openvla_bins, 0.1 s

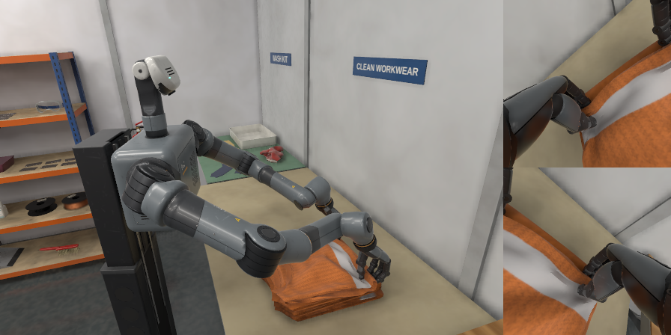R 368 342 983, -14 94 31, 95 4 31, 12, tips 17 29 124, 24 57 126, 6 58 125, -14 60 121. L 303 269 1163, -17 93 31, -95 -7 -31, 12, tips 17 -30 124, 24 -58 126, 6 -58 125, -13 -54 121. Base. Camera 791, -6 -92 -38

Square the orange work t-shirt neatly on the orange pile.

127 128 128 128 128 129 0 128 129 128 128 126 128 128 127 128 128 127 128 127 128 128 128 128 128 0 128 128 128 128 129 128 128 130 128 128 130 128 128 128 128
